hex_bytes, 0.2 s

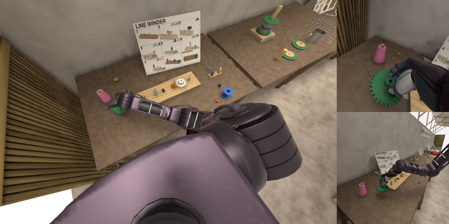R -266 570 298, -32 94 -12, -34 0 94, 16, tips 13 23 104, 20 52 105, 4 52 105, -8 35 48, -18 34 43. Base. Head -30 66. Camera 669, 0 91 41, 100 0 0

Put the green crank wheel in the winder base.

6BD8F26A47D4808875FBD800800800800800800800800800800800800800800800800800800800800
